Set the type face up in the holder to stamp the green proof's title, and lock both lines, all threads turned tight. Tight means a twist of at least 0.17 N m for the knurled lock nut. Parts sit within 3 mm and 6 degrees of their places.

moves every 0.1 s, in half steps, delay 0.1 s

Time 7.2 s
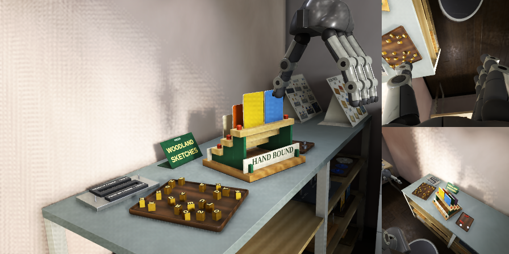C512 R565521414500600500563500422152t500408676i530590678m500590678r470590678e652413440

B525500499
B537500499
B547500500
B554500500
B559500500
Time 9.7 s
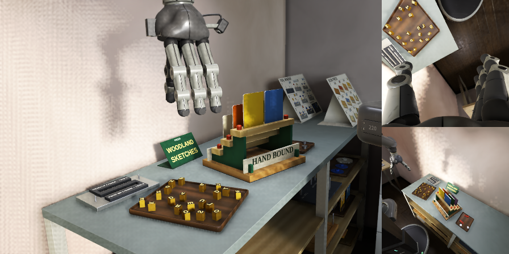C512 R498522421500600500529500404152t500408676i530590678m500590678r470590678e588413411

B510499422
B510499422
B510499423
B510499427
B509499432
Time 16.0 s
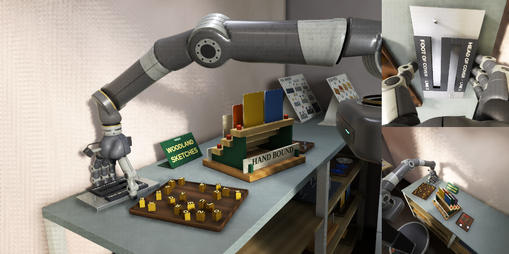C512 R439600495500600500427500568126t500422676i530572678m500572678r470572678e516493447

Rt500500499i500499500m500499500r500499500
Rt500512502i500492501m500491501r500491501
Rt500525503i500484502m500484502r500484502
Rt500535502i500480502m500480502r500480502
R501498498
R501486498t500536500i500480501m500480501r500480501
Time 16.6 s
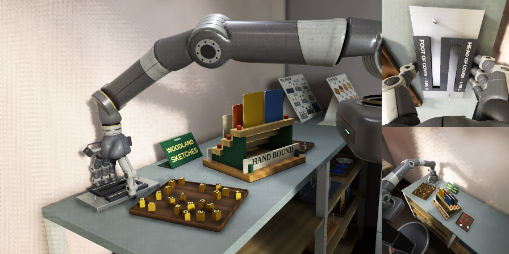C512 R439600495501600500427501568120t500425676i530569678m500569678r470569678e516494447

R501468498
R500440500i500479501
R498412499502500504500i500480501
R497406498
R500446488t500525495i500486498m500486498r500486498
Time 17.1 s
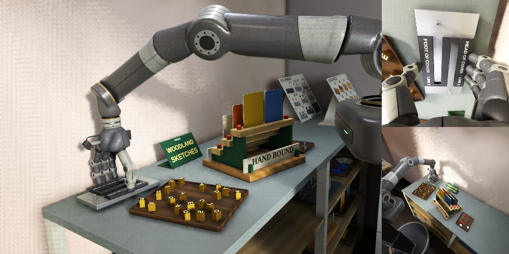C512 R439591495500600500427500568089t500444678i530556679m500556679r470556679e517486446

R494484465499496497500t500517496i500487498m500487498r500487498
R493496457498494499500t500480499i500495499m500495499r500495499
R498498474t500483501i500495500m500495500r500495500
Rt500492501i500496500m500496500r500496500
Rt500505500
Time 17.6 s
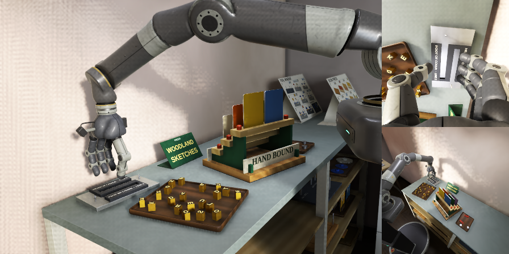C512 R438583488499600500425500566066t500453676i530541678m500542678r470542678e518479441

Rt500505500i500495500m500496500r500496500
Rt500505500i500496500m500496500r500496500
Rt500505500i500496500m500496500r500496500
Rt500505500i500496500m500496500r500496500
Rt500505500i500496500m500496500r500496500
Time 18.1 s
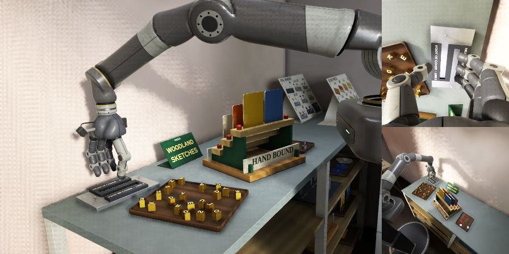C512 R438583489500600500425500566054t500458676i530534678m500535678r470535678e518480441

Rt500505500i500496500m500496500r500496500
Rt500505500i500496501m500496501r500496501
Rt500505500i500496501m500496501r500496501
Rt500505500i500495500m500496500r500496500
Rt500505500i500494500m500494500r500494500
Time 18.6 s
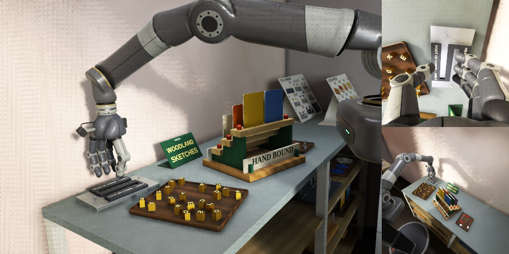C512 R438583489500600500425500566041t500464676i530528678m500529678r470529678e518480441

Rt500505500i500494500m500494500r500494500
Rt500505500i500495500m500495500r500495500
Rt500505500i500494500m500494500r500494500
Rt500505500i500494500m500494500r500494500
Rt500505500i500494500m500494500r500494500
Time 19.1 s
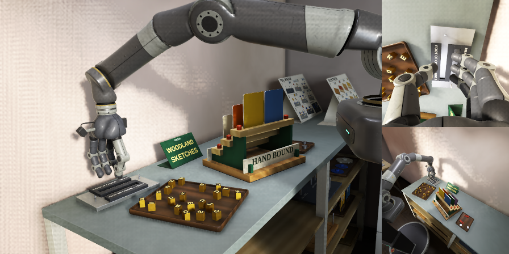C512 R438583489500600500425500566028t500470676i530521678m500522678r470522678e518480441

Rt500505500i500494500m500494500r500494500
Rt500505500i500494500m500494500r500494500
Rt500505500i500494500m500494500r500494500
Rt500505500i500494500m500494500r500494500
Rt500505500i500494500m500494500r500494500
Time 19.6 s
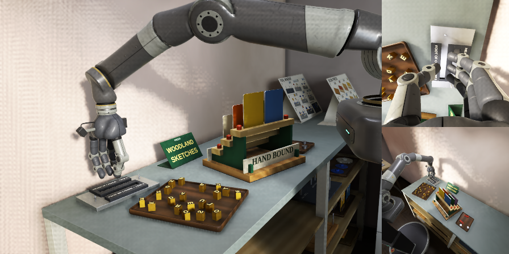C512 R438583489500600500425500566013t500477676i530512679m500513678r470513678e518480441

Rt500505500m500495500r500495500
Rt500505500
Rt500496500i500510499m500510499r500510499
Rt500486500i500519500m500514499r500514499
Rt500478500i500526500m500522500r500522500
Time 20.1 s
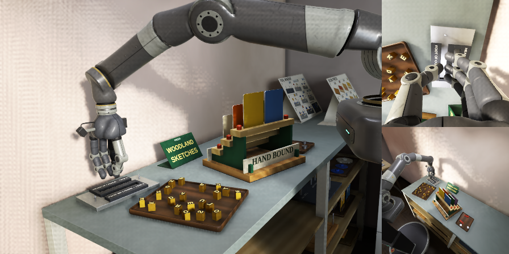C512 R438583489500600500425500566002t500483676i530508678m500509678r470509678e518480441

Rt500473500i500528501m500524501r500524501
Rt500478501i500530500m500528501r500528501
Rt500472500i500524501m500532500r500532500
Rt500472500i500528500m500528501r500528501
Rt500468499i500529499m500526500r500526500
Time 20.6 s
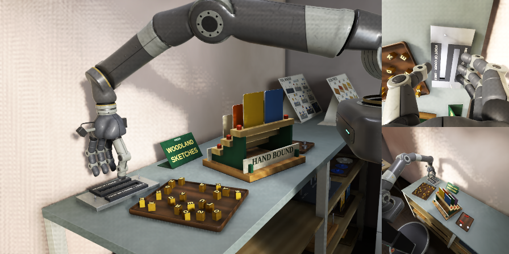C512 R438583489500600500425500566081t500447677i530552679m500551679r470551679e518480441

Rt500468498i500532498m500530499r500530499
Rt500474499i500525498m500524499r500524499
Ri500515499
Rt500495501m500506500r500506500
Rt500498500m500505499r500505499
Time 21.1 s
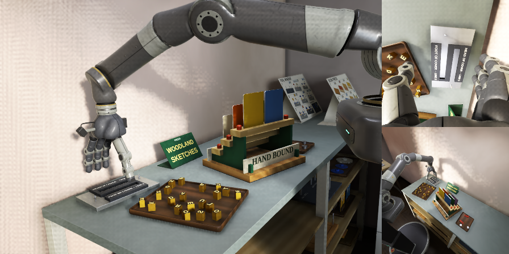C512 R438583489500600500425500566152t500409676i530590678m500587679r470587679e518480441

R501502506t500498499
R503508517500502500500t500498499
R507518526500504500500m500501500r500501500
R508532532500506500500
R506540528
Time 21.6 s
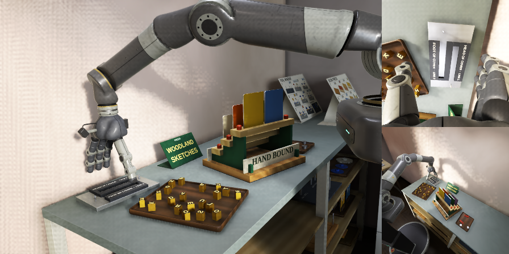C512 R439585492500600500426500568152t500407676i530591678m500591678r470591678e518482443

R501544513500502500500
R501544503t500508500i500492500m500492500r500492500
R501540498t500512500i500488500m500488500r500488500
R500534500t500512500i500488500m500489500r500489500
R499522502t500509499i500489499m500489499r500489499
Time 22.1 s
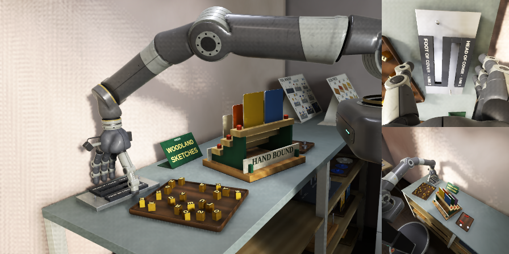C512 R440597495500600500428501569146t500414676i530583678m500583679r470583679e517490447

R500512500t500508500i500489500m500489500r500489500
Rt500507500i500488500m500489500r500489500
Rt500507500i500500501m500501500r500501500
Rt500501500i500499500m500499500r500499500
Rt500506502i500493501m500494501r500494501
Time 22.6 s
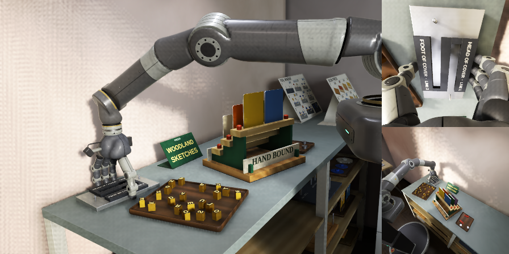C512 R439600496500600500428500569124t500424676i530571678m500571678r470571678e517493448

Rt500519503i500484501m500485501r500485501
Rt500531503i500479502m500479502r500479502
Rm500481501
Rt500533500i500478501m500478501r500478501
hold
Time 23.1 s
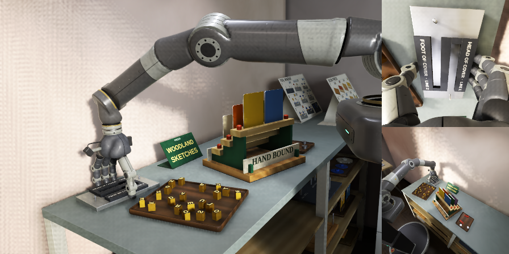C512 R439600496500600499428501569120t500426677i530570678m500570678r470570678e517493448

hold
R502500494
R501500491
R499500483502498501500
R499498473
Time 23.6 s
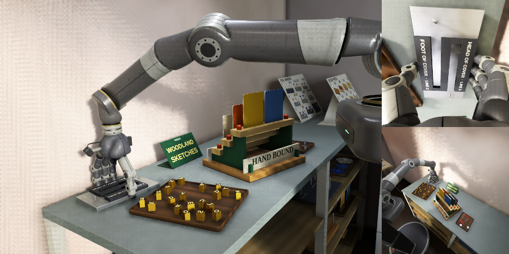C512 R439600495500600500427500569120t500427677i530570678m500570678r470570678e517492447

R495498463500496500500
R493498460
R491498456501496503500
R490498453501494503500
R489498452
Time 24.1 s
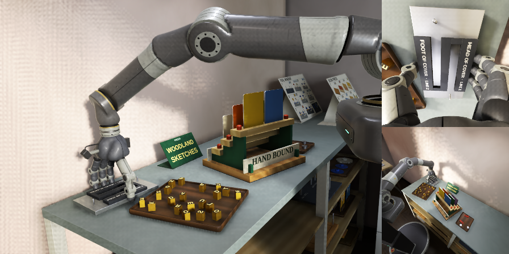C512 R439600489501600500426500567120t500427677i530570678m500570678r470570678e516490444

R489498455499496502500
R490498457499496502500
R489498455501496503500
R489498455501496503500
R489498455499496502500
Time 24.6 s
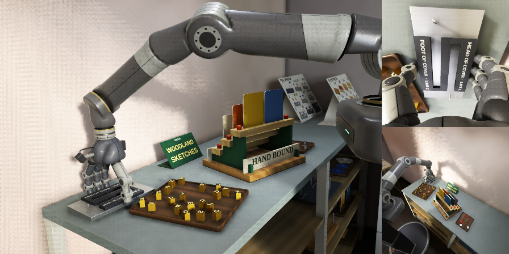C512 R437600480501600500423500564120t500426677i530569678m500570678r470570678e515488438

R490498457499496502500
R492498461
R492498468501498503500
R494498477
R495498482
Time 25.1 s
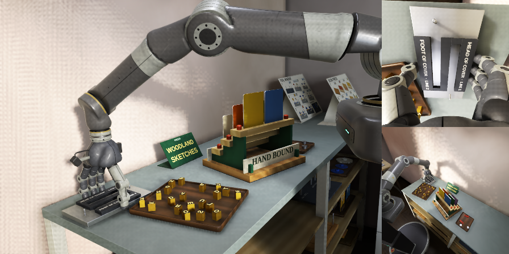C512 R436600475501600500422501562120t500426677i530569678m500570678r470570678e515487435

hold
hold
hold
R498498496t500525502i500484501m500485501r500484501
R499498497t500509502i500495501m500495501r500495501
Rt500499500i500501500m500501500r500501500
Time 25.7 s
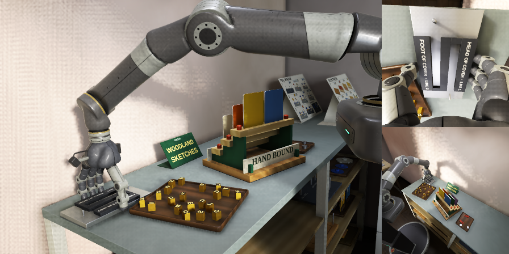C512 R436600473501600499422501562120t500426677i530569678m500569678r470569678e515487435

Rt500498500i500502500m500502500r500502500
R498496499t500497500i500503500m500503500r500503500
Rt500497500i500503500m500503500r500503500
R500490500
R502482501i500502500
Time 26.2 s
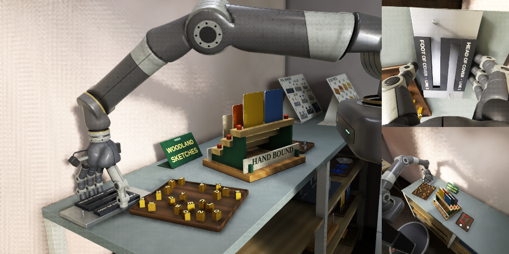C512 R436599473500600500421500562129t500421676i530573678m500573678r470574678e515485434

R502464501t500501500m500501500r500501500
R502452501m500501500
R499448502
R500456500
R501470498
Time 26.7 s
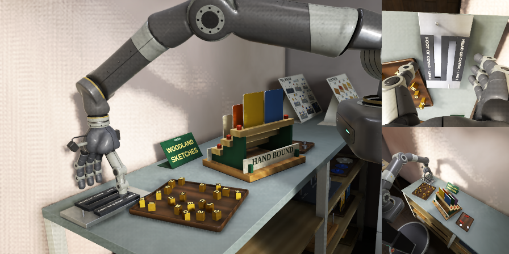C512 R436588473499600500422499562129t500422676i530574678m500574678r470574678e517479433

R500484500
R500492500
R500498500
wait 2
Ri500504499m500501500r500503500
Rt500496500i500516497m500505500r500516497
